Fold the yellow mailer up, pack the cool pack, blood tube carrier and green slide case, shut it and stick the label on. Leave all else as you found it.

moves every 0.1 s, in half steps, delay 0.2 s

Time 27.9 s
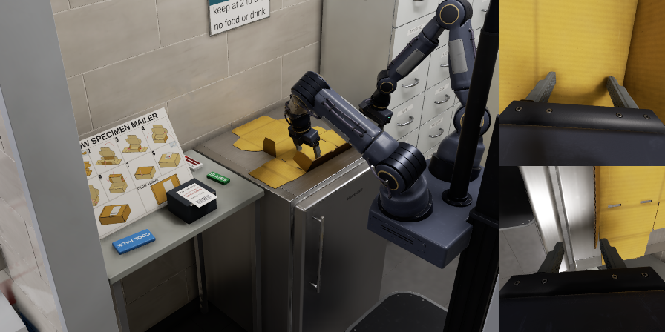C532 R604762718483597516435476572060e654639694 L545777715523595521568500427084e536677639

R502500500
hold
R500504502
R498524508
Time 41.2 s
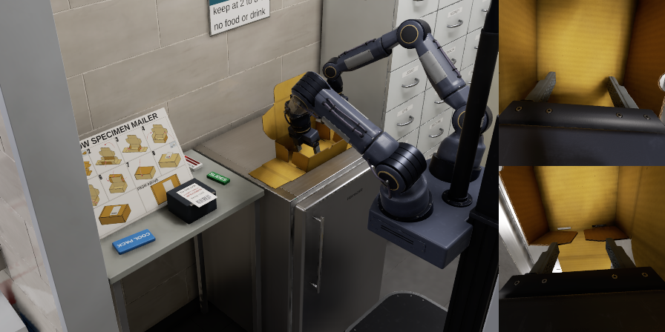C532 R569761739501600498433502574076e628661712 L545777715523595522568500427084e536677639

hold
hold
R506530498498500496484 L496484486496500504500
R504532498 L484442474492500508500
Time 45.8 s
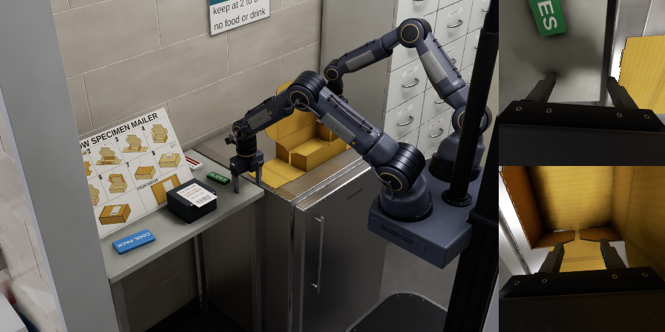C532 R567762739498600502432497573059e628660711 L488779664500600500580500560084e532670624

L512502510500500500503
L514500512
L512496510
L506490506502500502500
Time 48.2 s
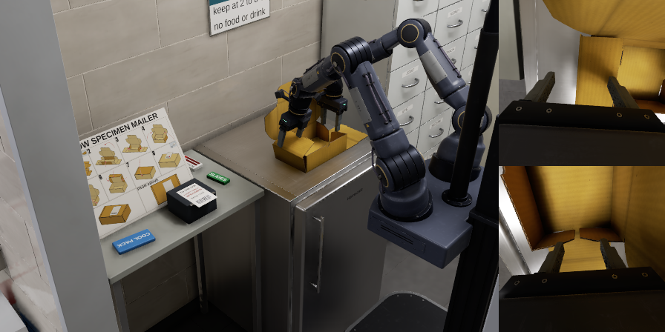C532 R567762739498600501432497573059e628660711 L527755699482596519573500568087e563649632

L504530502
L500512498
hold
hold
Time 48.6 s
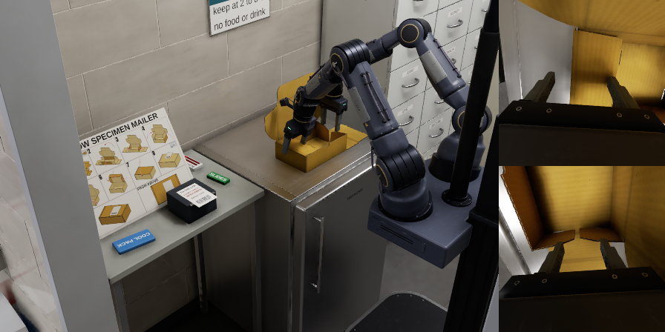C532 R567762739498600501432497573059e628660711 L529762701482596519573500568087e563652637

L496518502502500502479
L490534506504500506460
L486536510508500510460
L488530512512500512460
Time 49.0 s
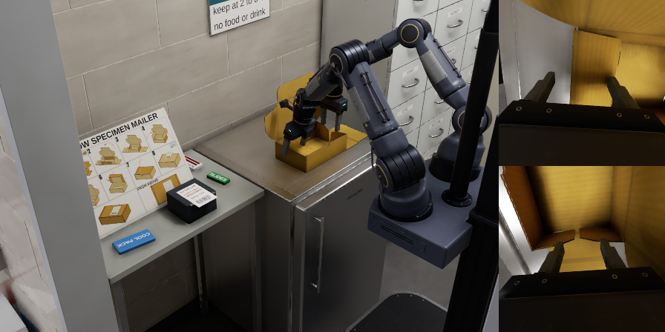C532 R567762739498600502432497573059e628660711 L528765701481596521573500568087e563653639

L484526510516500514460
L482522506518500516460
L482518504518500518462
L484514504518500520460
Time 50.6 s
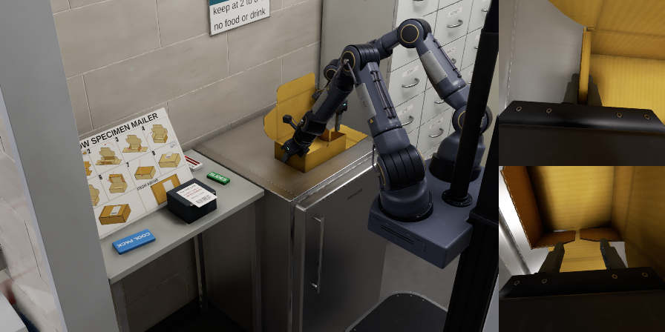C532 R567762739498600501432497573059e627661711 L522776703463584540573500568010e572659652

L498532502502500502497
hold
L498530504
hold
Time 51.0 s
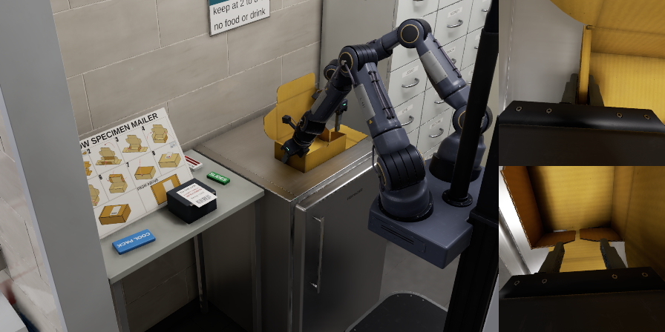C532 R567762739498600501432497573059e627661711 L523776703465585539574500568011e571659651

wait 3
R510494500498508496527 L498518504
R516470502500518498500 L498510504504498504496
R524470512502528502500 L498506504
R532486520500534500500
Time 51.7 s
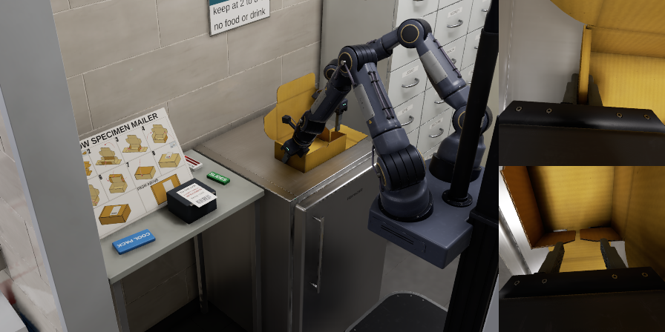C532 R568761739499600501435499576060e629659710 L523776703465585538574500568011e571659651

R538498523500536500500
R538502523500536500500 L500508502
R538502523500538500500
R536502522498538498500
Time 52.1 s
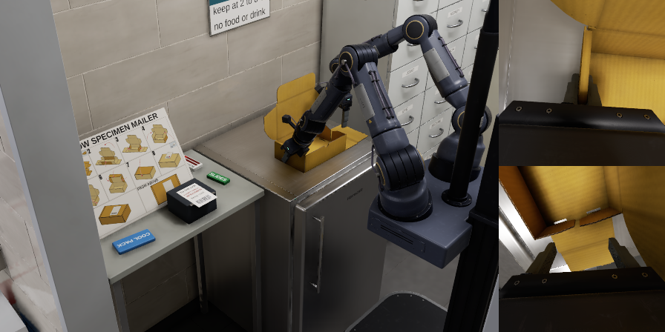C532 R575758744498600502455498589086e633656710 L522776703464585539573500568009e572659651

R536502524498536500500
R538502523500536500500
R538502523500538500500
R536502522500538500500
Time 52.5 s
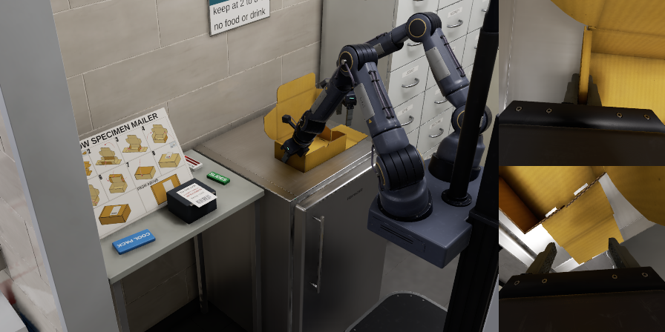C532 R583758749499600501482499598086e636655711 L522776703464585539573500568009e572659651

R538504525500538498500
R534506526500536498500
R534508528500536500500
R534512530500536500500
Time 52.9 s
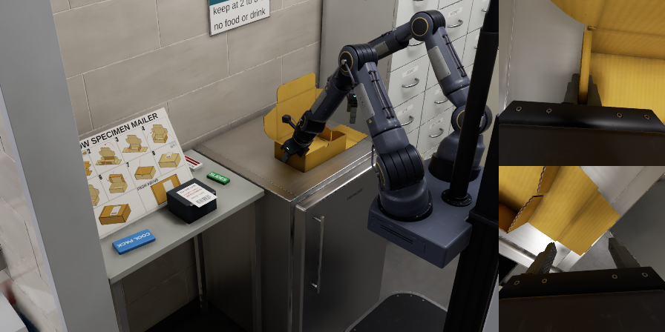C532 R591759755500600501510499599086e638654712 L522776703464585539573500568009e572659651

R534516532500536500500
R532520536500536500500
R533524542500538500500
R531530544500536500500
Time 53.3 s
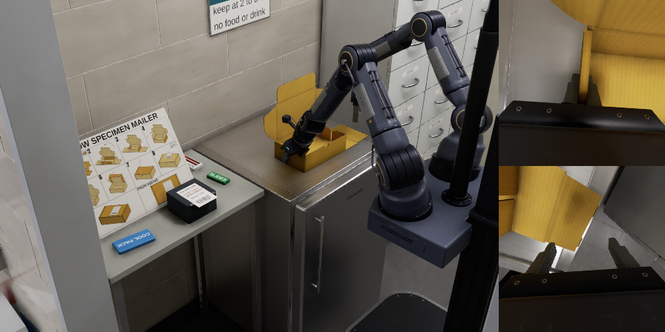C532 R598762762500600501537499593086e639656714 L522776703464585539573500568009e572659651

R529532546500536500500
R529532544500534500500
R516518526500520500500
R506506508500508500500
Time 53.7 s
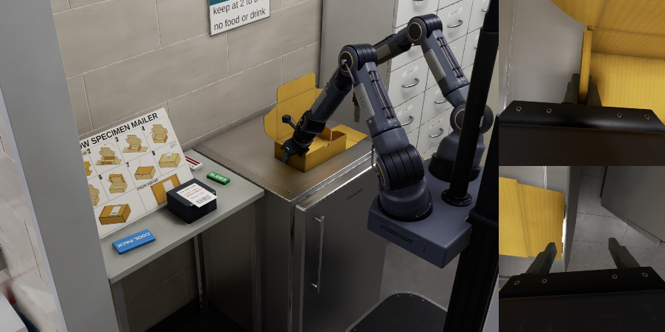C532 R604769772500600500561500579086e638662720 L522776703464585539573500568009e572659651

hold
hold
hold
hold
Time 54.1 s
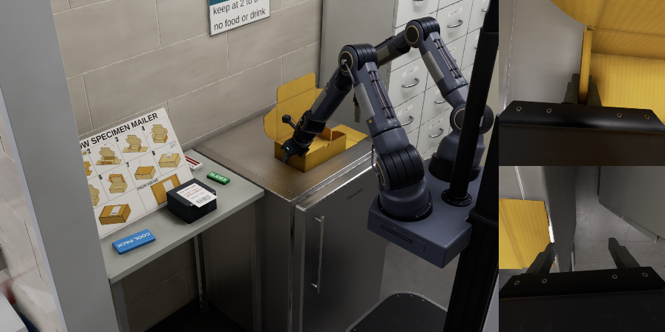C532 R606771774500600500566500575086e637663721 L522776703464585539573500568009e572659651

R498498496
hold
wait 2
R498520500
R498540502500498500500
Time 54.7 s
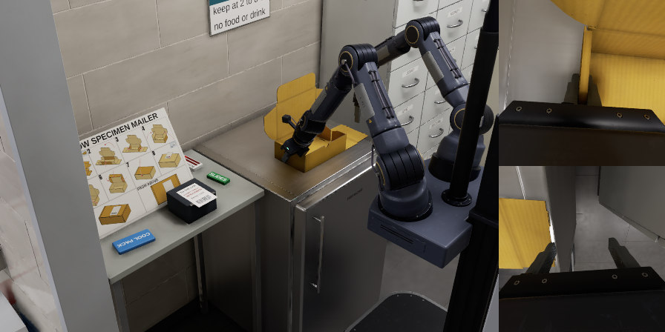C532 R606770774500600500566500575086e637663721 L522776703464585539573500568009e572659651

R498542500
R498530498
R498518496
R498508496
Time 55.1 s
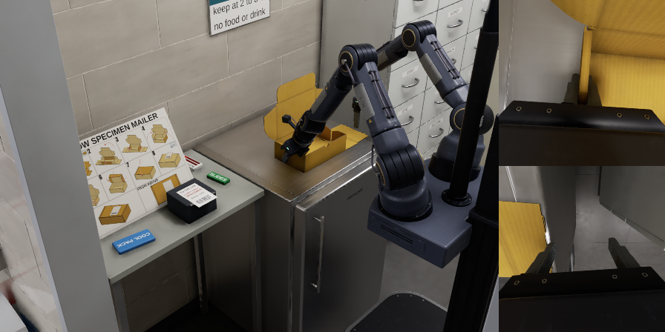C532 R605778774500600500565500576086e635668724 L522776703464585539573500568009e572659651

R496504494
R494504492
R490504488e484502492
R486502484
R486498484
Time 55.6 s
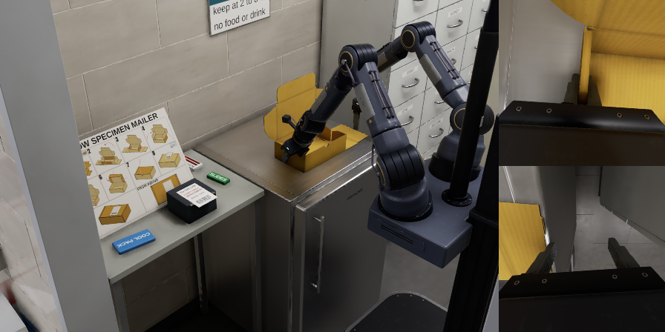C532 R605779774500600500566500575085e634668723 L522776703464585539573500568009e571659651

R492494490502500500500
R492488490510500510500
R492480490520500522500
R492472486524504526500
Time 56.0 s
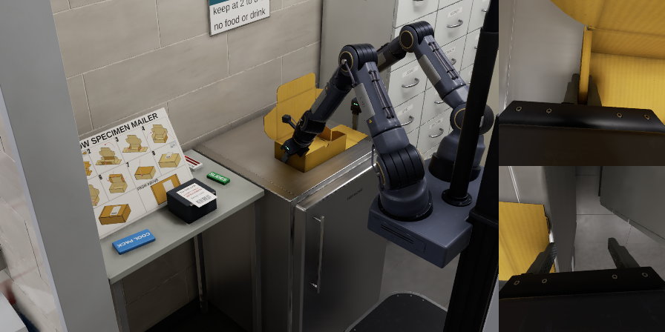C532 R604778773500600502566499575085e634666721 L522776703464585539573500568009e572659651

R490466480522508524500
R486456474510514518500
R480446466500518510500
R465430458496512504500
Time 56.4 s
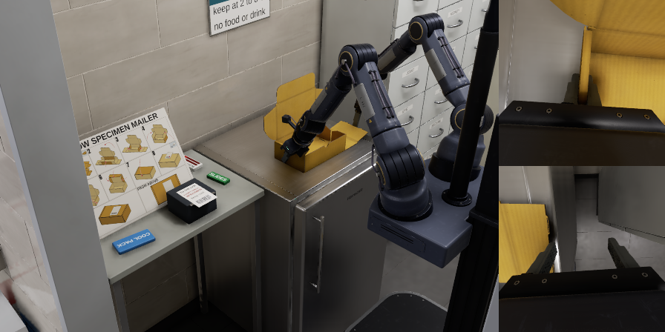C532 R603773772484597519570497571084e641656715 L522776703464585539573500568009e571659651

R453420453498504502500
R453430455
R455448457500496500500
R459460463
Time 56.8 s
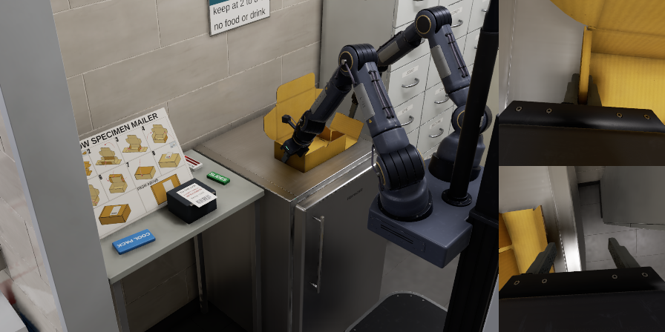C532 R596758764483597520575500566085e641648704 L522776703464585539573500568009e572659651

R455462459500496500500
R443470447500496500500
R427482431
R423502425
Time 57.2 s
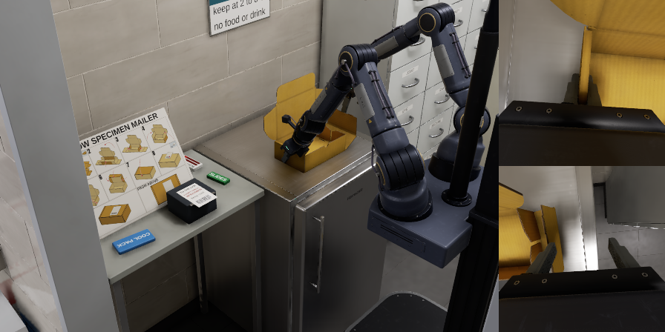C532 R587749755482597519574500568086e639645697 L522776703464585539573500568009e571659651

R427522429
R439540441
R453550455
R472552472
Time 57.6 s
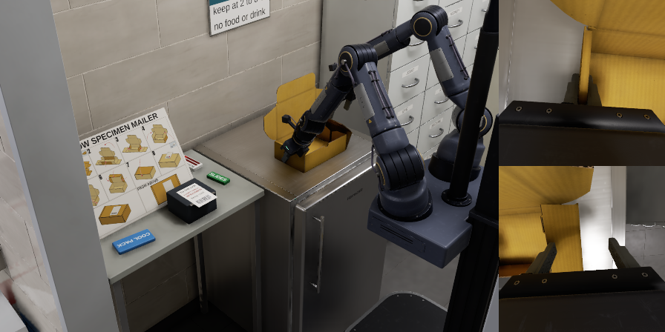C532 R571751740482597519573500568086e628647690 L522776703464585539574500568009e572659651

R488548486
R498530494
R502510498
hold
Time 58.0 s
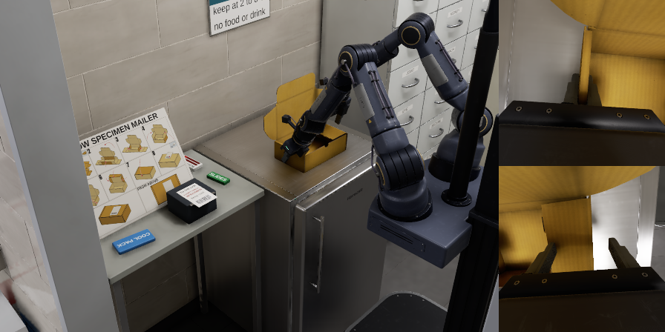C532 R565762735482597519573500568086e622652690 L522776703464585539573500568009e572659651

hold
R498518506504500502480
R496534510506500504460
R494536514510500508460
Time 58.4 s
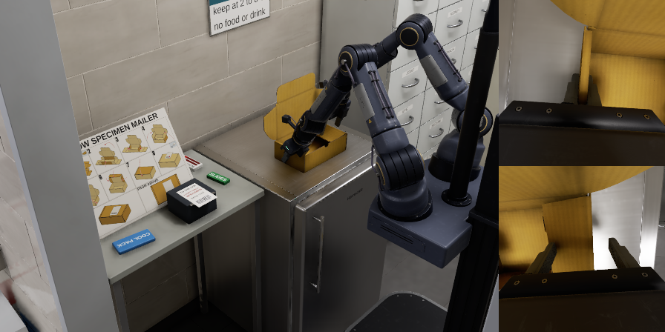C532 R565762735482596519573500568086e621652690 L522776703464585539573500568009e571659651

R492530514514500512460
R494524516516500514460
R494520516516500516460
R496516518520500518469
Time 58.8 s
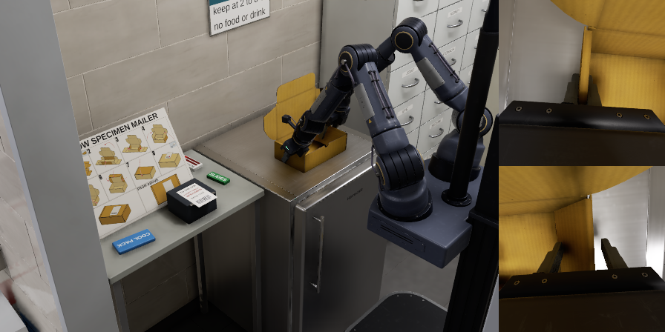C532 R563770738475593527573500568048e617656690 L522776703464585539573500568009e572659651

R496512516520500518490
R500514516514500510490
R502516516510502504490
R500518512506502500492
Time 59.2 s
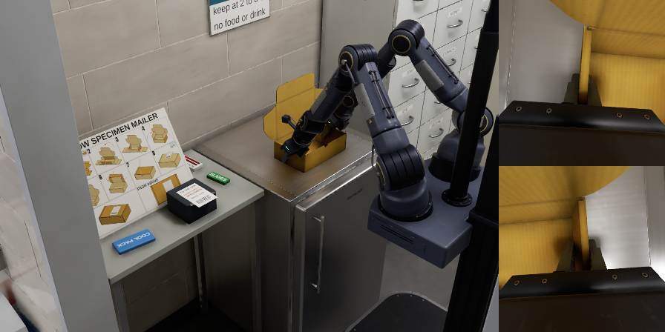C532 R563771741463585537573501568018e615656689 L522776703464585539573500569009e572659652

R502510506504500498490
R504512502
R502520498
R502528498500502500500
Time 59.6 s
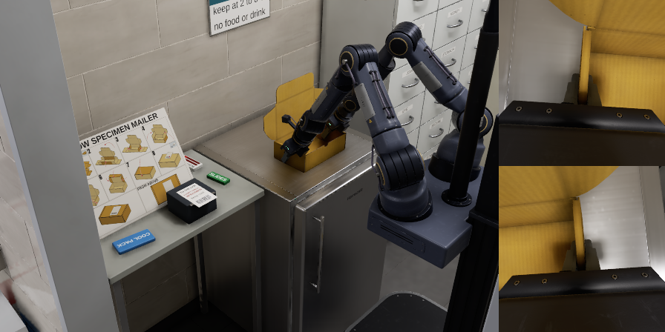C532 R563773742463584539573500569009e613658689 L522776704463585538573500569009e572659652

R502532498
R502534498
R502532498500502498504
R502536498
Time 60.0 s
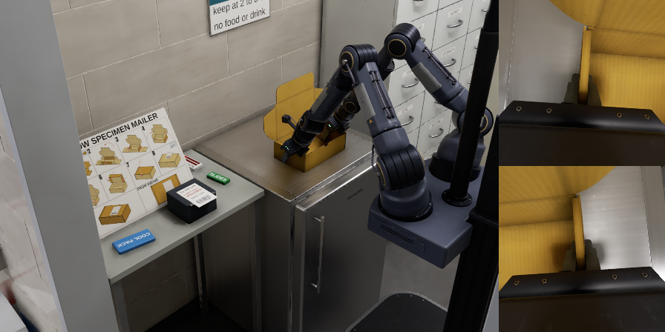C532 R563775743462584540573500569010e612659689 L522776704464585538573500569009e572659652

R502538498500502500500
hold
hold
R500532500504502504497
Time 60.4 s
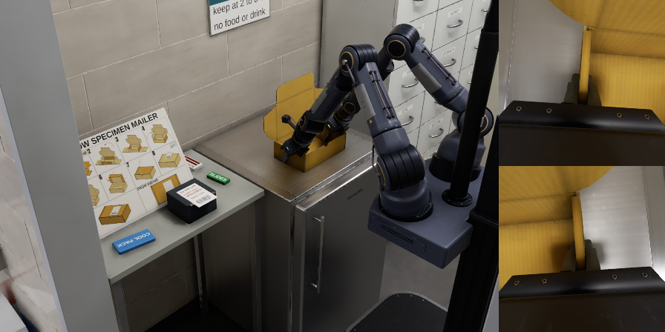C532 R563776742464585539573500569014e612660690 L522776704464585539573500569009e572659652

hold
hold
hold
hold
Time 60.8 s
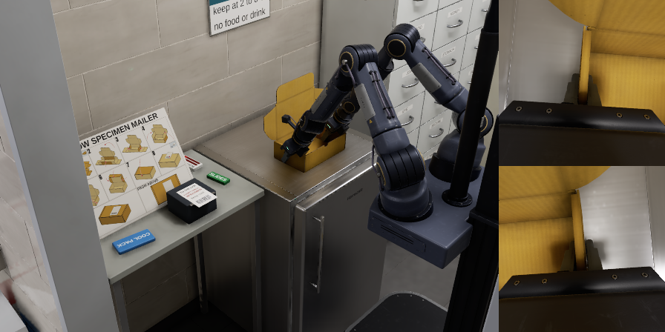C532 R563776742464586537573500568014e613660691 L522776704464585539573500569009e572659652

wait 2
R500514502506502504523 L502504502502502504525
R500496500504502502500 L504496500500502502500
R504472496496502496500 L508474496492502492500
R508446490486500486500 L512446488482500480500
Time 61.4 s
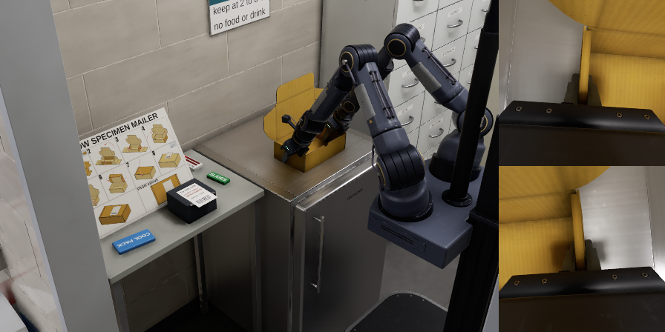C532 R563776742465586537573500568011e613659690 L522776704463585538573500569009e572659651

R514432484480500480500 L516426482476500476500
R518430482478500478500 L518418476474500474500
R518430482478500480500 L514418468478496476500
R514430482482500482500e526480496 L503424456484490480500
